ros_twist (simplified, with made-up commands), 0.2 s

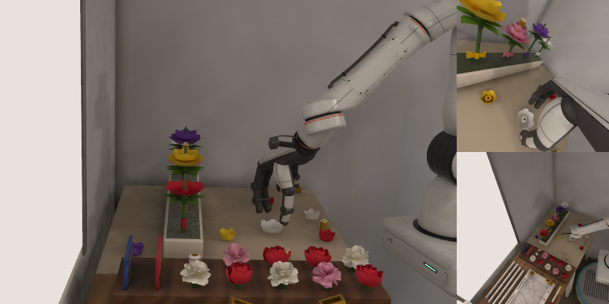R 455 -158 55, 0 0 -100, 17 -99 0, 69, tips 21 21 177, 34 112 178, 9 112 178, -14 57 94, -30 56 84. Base. Camera 1030 1157 553, -32 -92 -24, -95 31 5

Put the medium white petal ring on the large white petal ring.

twist: {linear: {x: -0.002, y: 0.002, z: -0.057}, angular: {x: 0.00, y: 0.00, z: 0.00}}
gripper: {position: 0.069}
thumb: {thumb_x: 0.000, thumb_y: 0.000, thumb_z: 0.000}
index: {index_x: 0.000, index_y: 0.000, index_z: 0.000}
middle: {middle_x: 0.000, middle_y: 0.000, middle_z: 0.000}
ring: {ring_x: 0.000, ring_y: 0.000, ring_z: 0.000}
little: {little_x: 0.000, little_y: 0.000, little_z: 0.000}
cmd_vel: {linear: {x: 0.000, y: 0.000}, angular: {z: 0.00}}
